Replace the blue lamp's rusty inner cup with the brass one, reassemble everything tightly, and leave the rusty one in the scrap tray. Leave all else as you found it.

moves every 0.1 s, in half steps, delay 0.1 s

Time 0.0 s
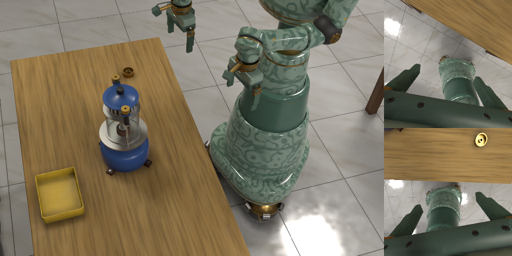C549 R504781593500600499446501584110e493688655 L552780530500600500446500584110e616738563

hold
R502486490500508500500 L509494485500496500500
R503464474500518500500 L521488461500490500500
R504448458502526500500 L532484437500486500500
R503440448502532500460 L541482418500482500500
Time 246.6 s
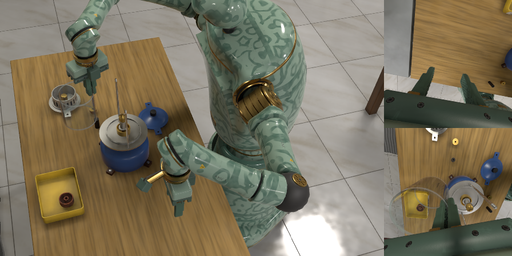C549 R441771520500600500578500563003e461721589 L503772425499600500470500595055e570745417

R591464500e508480512
R596482507e501490516
R589502514
R578516516
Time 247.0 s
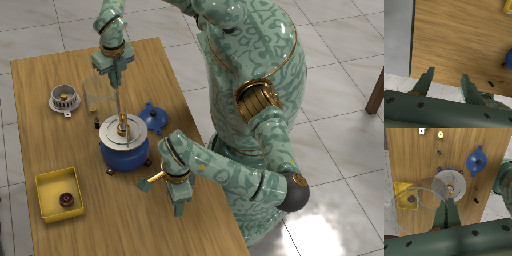C549 R460763519500600500578500563003e463715592 L503772425499600500470500595055e570745417

R549536511
R518552503
R504564501
R500566502
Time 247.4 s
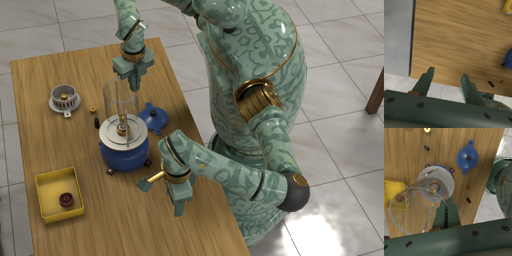C549 R472770522500600500578500563003e461718593 L503772425499600500470500595055e570745417

R500560502
R500550500
R502528500
hold
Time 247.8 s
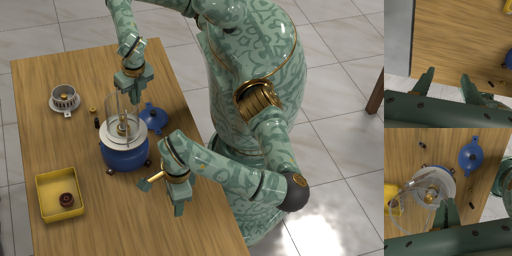C549 R471784522500600500578500563003e457726593 L503772425499600500470500595055e570745417

hold
hold
R500498500
R500502500
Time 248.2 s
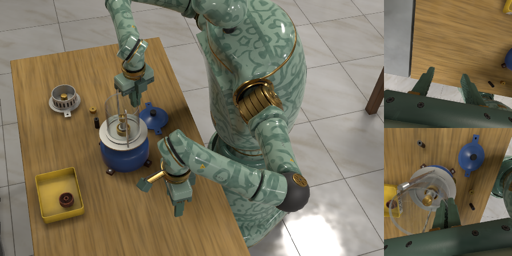C549 R472785522500600500578500563003e457727593 L503772425499600500470500595055e570745417

R500504500
R500506500
R502506500
R502506500
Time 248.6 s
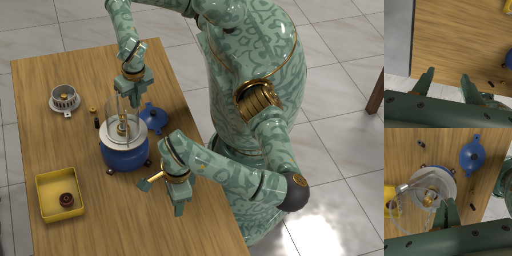C549 R471787521500600500578500563003e457728593 L503772425499600500470500595055e570745417

R502506500
R502506502
R500506502
R500502500
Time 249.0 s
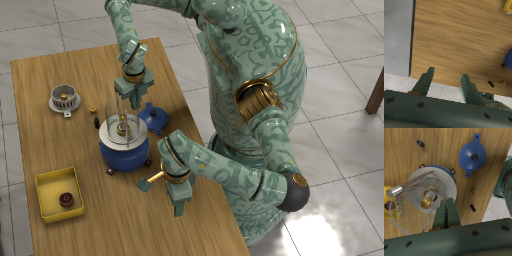C549 R472789522500600500578500563003e456729593 L503772425499600500470500595055e570745417

hold
hold
R502500500502500500522
hold
hold
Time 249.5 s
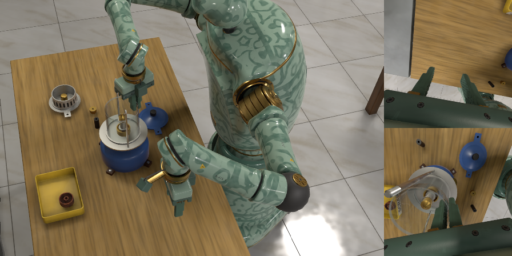C549 R472789521500600500578500563022e456729592 L503772425499600500470500595055e570745417

R500500502
R500486502
R502462500
R502440500
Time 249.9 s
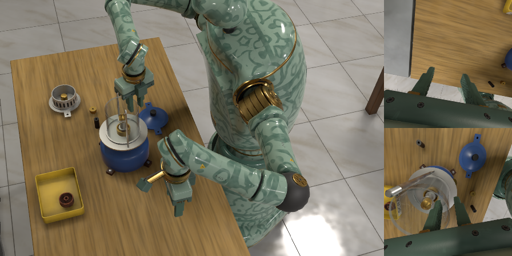C549 R471788522500600500578500563025e456728592 L503772425499600500470500595055e570745417

R502430500
R502428500
R502426500
R490434508500496500500
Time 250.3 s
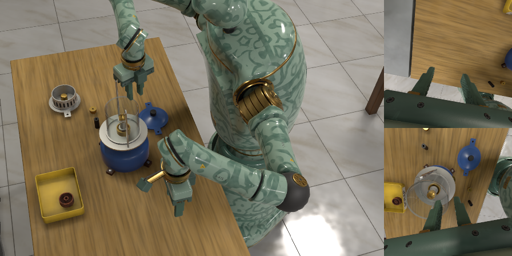C549 R471774521500600500578500563025e460720593 L503772425499600500470500595055e570745417

R469448523500490500500
R445464537500486498500
R424476547500482500500
R417496552500480500500
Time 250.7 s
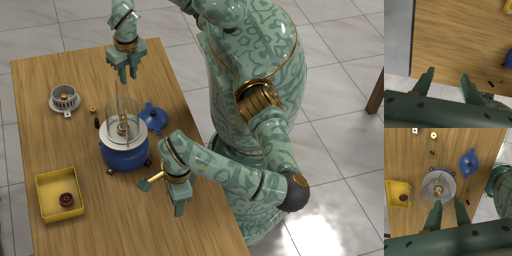C549 R465762526500600500573500568025e462714598 L503772425499600500470500595055e570745417

R418522550500480500500
R420548546500480500500
R429564542500480502500
R438572540500480502508
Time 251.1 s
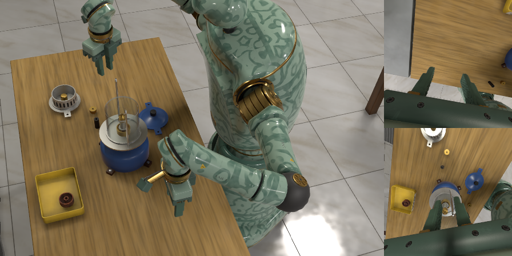C549 R446766537501600500562500579025e459717608 L503772425499600500470500595055e570745417

R442576540500478500500
R443578543500478500500
R444576541500480502500
R445576543500480502500
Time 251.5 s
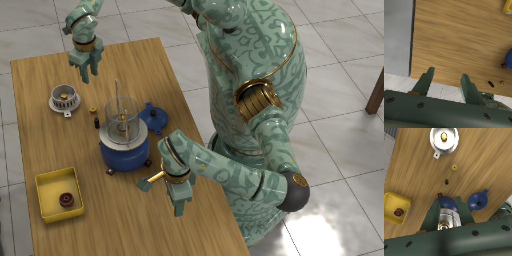C549 R432783546501600500548500588033e455727615 L503772425499600500470500595055e570745417

R445576545500480500500
R442574548500480500500
R440570548500480502500
R440568550500480502500
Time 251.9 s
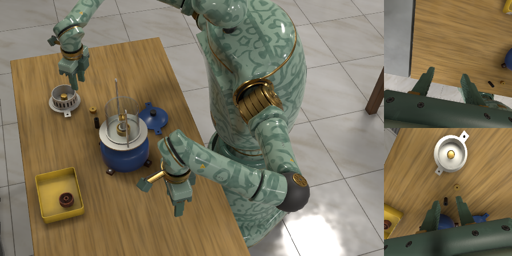C549 R420800556501600500533500594033e452737620 L503772425499600500470500595055e570745417

R440566552500480500500
R444558549502482500500
R454548540502484502500
R471532525500490502500
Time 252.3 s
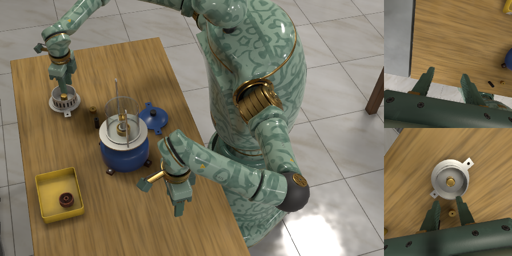C549 R406815567501600500519500598033e451745622 L503772425499600500470500595055e570745417

R488512512500496502500
hold
hold
hold
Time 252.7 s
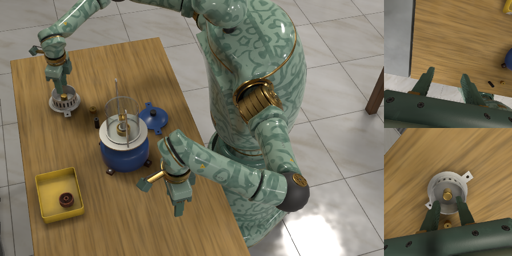C549 R402820570500600500514500599033e450748622 L503772425499600500470500595055e570745417

R500514498
R500530498
R502540500
R502542500
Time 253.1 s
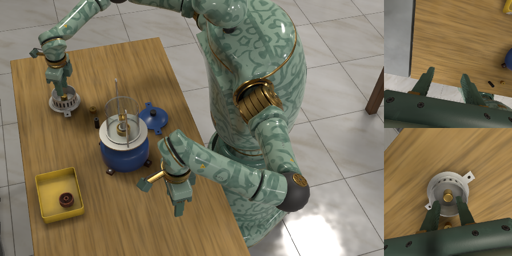C549 R402823570500600500514500599033e450750621 L503772425499600500470500595055e570745417

R500532500
R500522500
R502510500500498500500
hold
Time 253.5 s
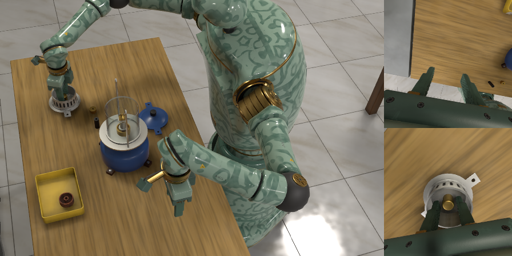C549 R402831570500600500514500599033e450755621 L503772425499600500470500595055e570745417

hold
R500498500500500500467
hold
hold
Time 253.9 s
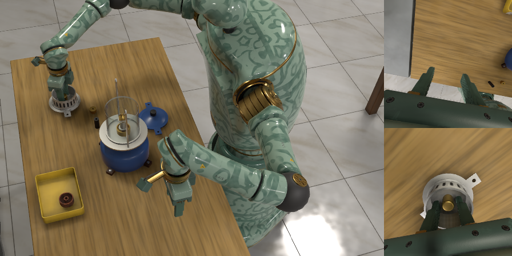C549 R402831570500600500513500599023e450755620 L503772425499600500470500595055e570745417

R502498500
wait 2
R505478497
R510456490
R521434473
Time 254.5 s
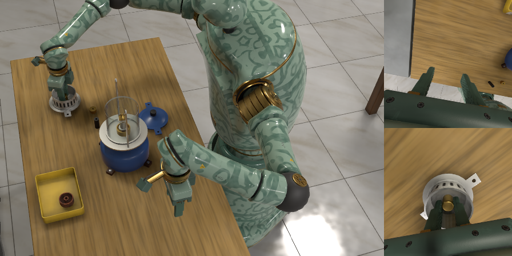C549 R403830569500600500513500599023e450754621 L503772425499600500470500595055e570745417

R534422459
R537414454
R537412454
R535410455498500500500
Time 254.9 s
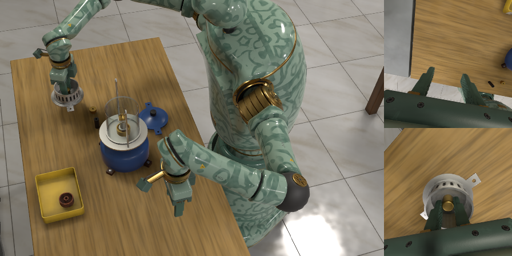C549 R409814562500600500513500599023e450744619 L503772425499600500470500595055e570745417

R534406457
R534404459
R532406461
R533408461
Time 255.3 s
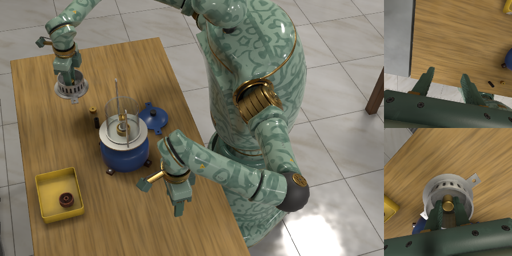C549 R416794552500600500513500599023e453733615 L503772425499600500470500595055e570745417

R536406460
R538410460
R540412459500502500500
R549416456
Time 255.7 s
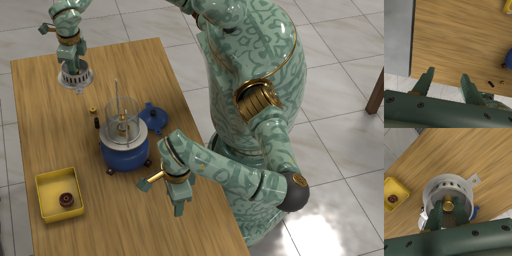C549 R424774543500600500513500599023e457722608 L503772425499600500470500595055e570745417

R555424453
R562436448
R571450444
R578468441
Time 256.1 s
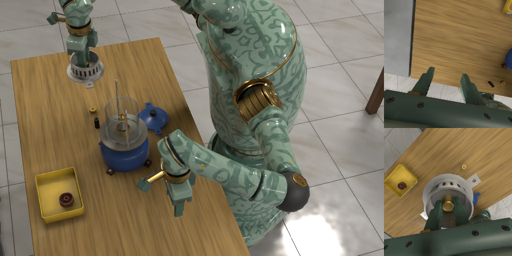C549 R436757533500600500514500599023e463713599 L503772425499600500470500595055e570745417

R582484442
R583502444
R579518447
R555528463
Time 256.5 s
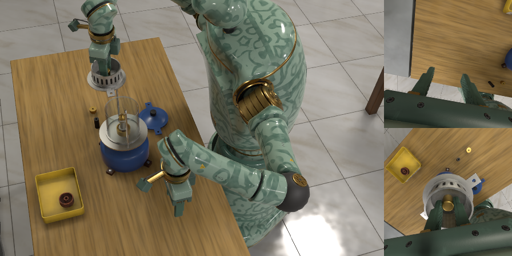C549 R454754519500600500514500599023e467710590 L503772425499600500470500595055e570745417

R530528481
R511516494
hold
hold
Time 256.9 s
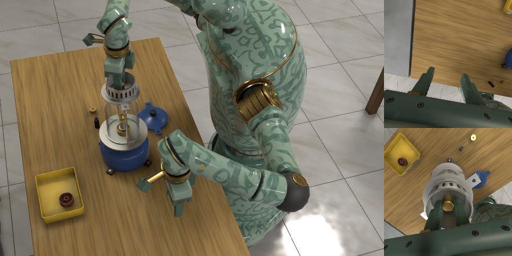C549 R462759514500600500514500599023e467712586 L503772425499600500470500595055e570745417

R500498502
R500502502
R500506502500498500500
R500508502
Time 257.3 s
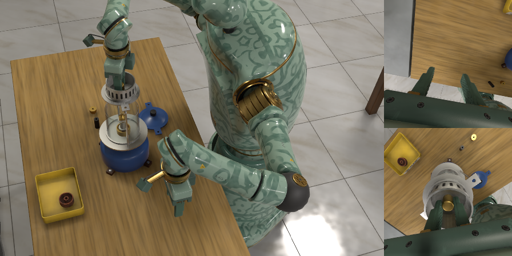C549 R462760514500600500514500599023e467712586 L503772425499600500470500595055e570745417

R502508500
R502508500
R502508502
R500506502
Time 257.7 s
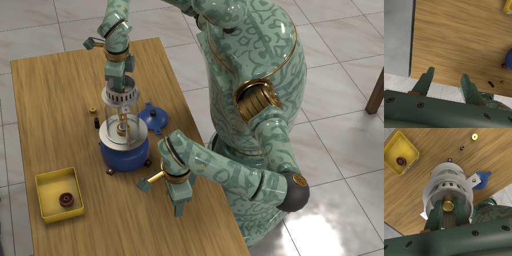C549 R462763514500600500513500599023e466714586 L503772425499600500470500595055e570745417

R502506500
R502508500
R502508500
hold
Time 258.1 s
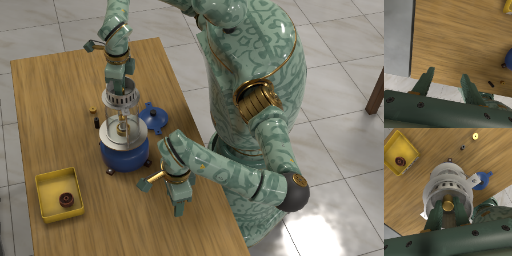C549 R462765514500600500513500599023e465715586 L503772425499600500470500595055e570745417

hold
hold
hold
R502518502
R502540502
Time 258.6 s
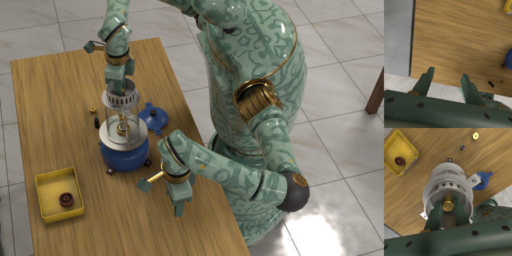C549 R462767514500600500513500599023e464716587 L503772425499600500470500595055e570745417

R500544502
R500534500
R502524500
R502516500
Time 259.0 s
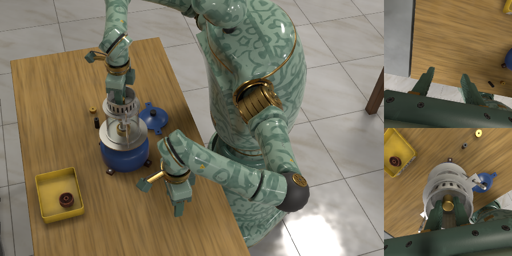C549 R462775514500600500513500599023e462720587 L503772425499600500470500595055e570745417

R502506502
R502500502
hold
hold
R500498500
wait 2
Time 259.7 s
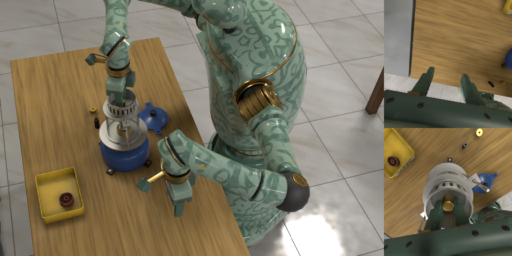C549 R462777514500600500513500599023e461721587 L503772425499600500470500595055e570745417

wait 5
R502498500500500500511
hold
hold
hold
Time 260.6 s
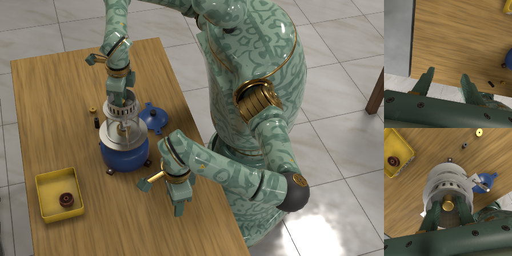C549 R462777514500600500513500599034e461721586 L503772425499600500470500595055e570745417

R500494502
R502472500
R506452499500502500500
R521452494500506502500
R543462489500512500500
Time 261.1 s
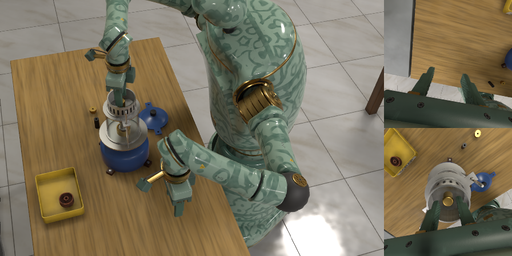C549 R462771514500600500514500599034e463718586 L503772425499600500470500595055e570745417

R571478480500518500500
R592496476500524500500
R596524477500528500500
R584552483500528500500
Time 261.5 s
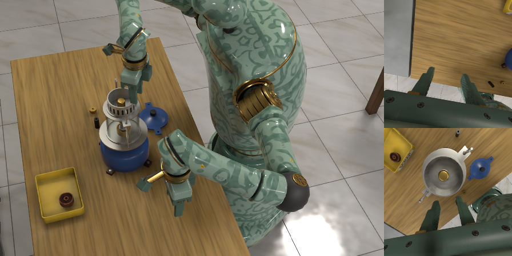C549 R476766510500600500527500596034e467714582 L503772425499600500470500595055e570745417

R567578492500528500500
R551592497500528500500
R547598500500528500500
R543598500498528500500
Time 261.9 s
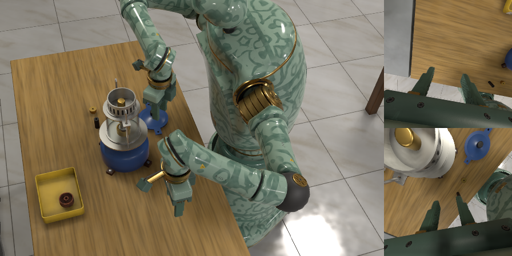C549 R492782507499600501547500588034e467722575 L503772425499600500470500595055e570745417

R545598500498528500500
R549596499500528500500
R553594498500528500500
R553588498498526500500e509564463
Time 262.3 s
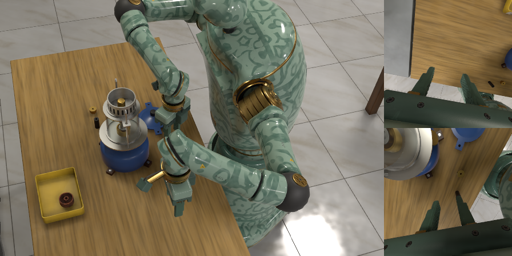C549 R502804507500600500565500576034e466734568 L503772425499600500470500595055e570745417

R545572496498522500500e512556468
R535554496500518500500e513542474
R518526499
R506506501
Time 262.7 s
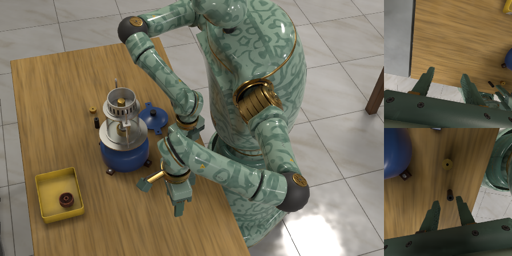C549 R512821506500600500577500564034e468746560 L503772425499600500470500595055e570745417

hold
hold
R502514500
R502528500
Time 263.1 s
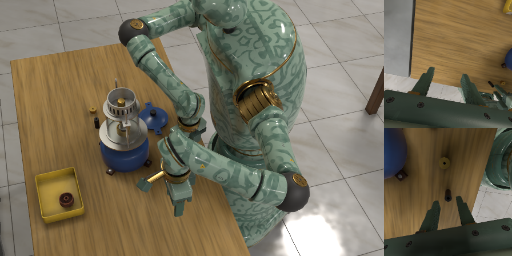C549 R513822506500600500577500563034e468747560 L503772425499600500470500595055e570745417

R502534500
R502536500
R502530502
R500518500
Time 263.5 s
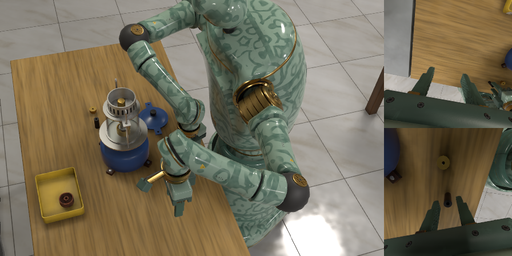C549 R513829506500600500577500563034e469751559 L503772425499600500470500595055e570745417

R500508500
hold
hold
R500500502500502500466
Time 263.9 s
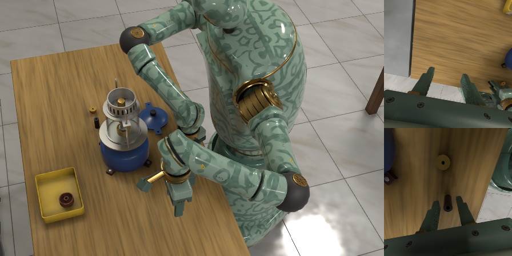C549 R513832506500600500577500563034e469753558 L503772425499600500470500595055e570745417

hold
hold
R502498500
hold
hold
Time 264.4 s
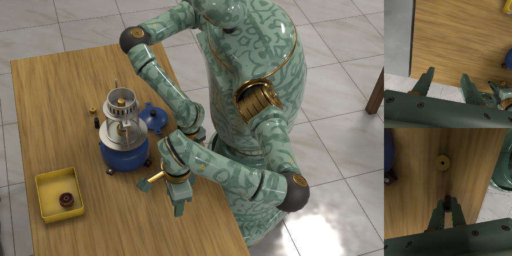C549 R513832506500600500578500563014e469753559 L503772425499600500470500595055e570745417

hold
R498468500
R492436499
R478418496
R463408491
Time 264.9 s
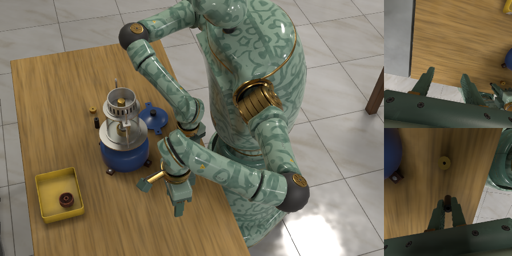C549 R512825506500600500578500563014e468749560 L503772425499600500470500595055e570745417

R453402487500500500500
R452402487
R459402491
R467400492
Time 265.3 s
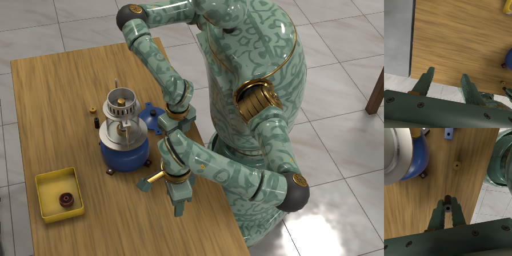C549 R503804503500600500578500563014e467735565 L503772425499600500470500595055e570745417

R471396493
R472394495
R466398496
R456404494
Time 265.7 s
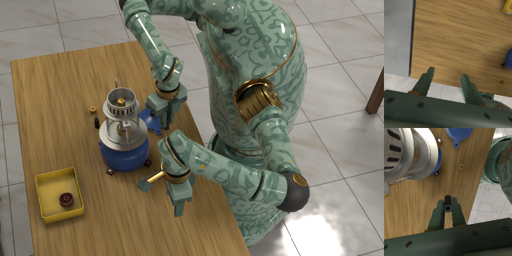C549 R495781502500600500578500563014e470722570 L503772425499600500470500595055e570745417

R440414493
R426426491
R415446489
R411464488
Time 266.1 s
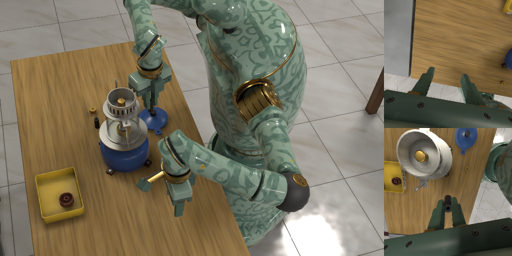C549 R482762500500600500578500563014e474713572 L503772425499600500470500595055e570745417

R432490492
R460510495498498502500
R484512497
hold
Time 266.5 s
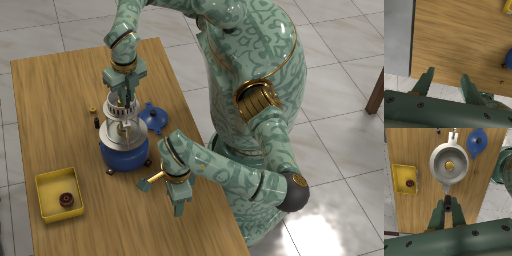C549 R468758498500600500577500563014e475714569 L503772425499600500470500595055e570745417

hold
hold
hold
R500504502
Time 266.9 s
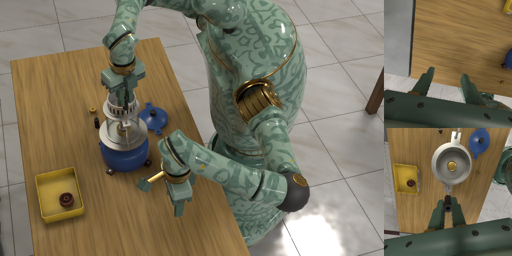C549 R467759498500600499577501563014e475714570 L503772425499600500470500595055e570745417

R500508502
R502510502
R502510502
R500508500
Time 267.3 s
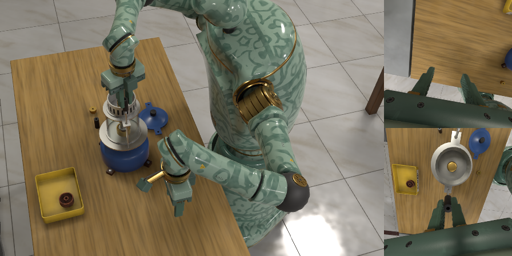C549 R467761498500600500577501563014e474715570 L503772425499600500470500595055e570745417

R500510500
R502510500
R502508502
R502508502
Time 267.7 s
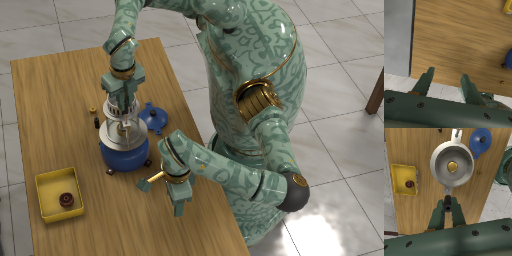C549 R467764498500600500577501563014e473716570 L503772425499600500470500595055e570745417

R500508500
R500506500
hold
hold
